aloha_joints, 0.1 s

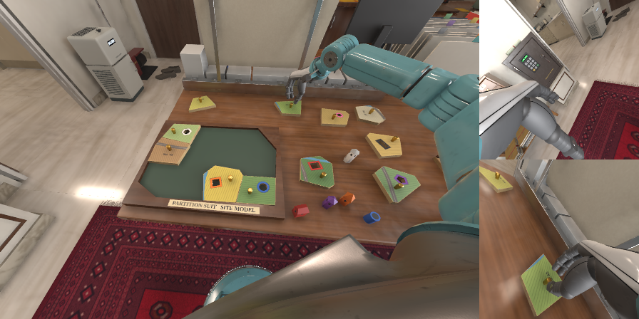R joints 91 63 -75 79 72 -54 19, 659 -441 56, 0 0 -100, 100 -1 0, 23, tips 15 28 125, 24 66 126, 6 66 125. L joints 119 145 -35 119 104 -113 13, 95 539 309, 0 0 -100, -78 -63 0, 96, tips 15 12 123, 21 -106 124, 4 -106 125. Torso joints 154. Base. Head -22 54. Camera 207 -27 435, 54 -22 -81, -37 -93 0
[2.081, 2.534, -0.611, 2.074, 1.823, -1.975, 0.227, 1.00, 0.015, 0.012, 0.123, 0.021, -0.106, 0.124, 0.004, -0.106, 0.125, 1.585, 1.101, -1.307, 1.370, 1.251, -0.948, 0.333, 0.24, 0.015, 0.028, 0.125, 0.024, 0.066, 0.126, 0.006, 0.066, 0.125, 0.154, 0.000, 0.000, 0.000, -0.383, 0.951]

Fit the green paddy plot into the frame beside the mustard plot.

[2.081, 2.534, -0.610, 2.075, 1.824, -1.975, 0.227, 1.00, 0.015, 0.012, 0.123, 0.021, -0.106, 0.124, 0.004, -0.106, 0.125, 1.556, 1.099, -1.311, 1.368, 1.240, -0.916, 0.340, 0.24, 0.015, 0.028, 0.125, 0.024, 0.066, 0.126, 0.006, 0.066, 0.125, 0.154, 0.000, 0.000, 0.000, -0.383, 0.950]
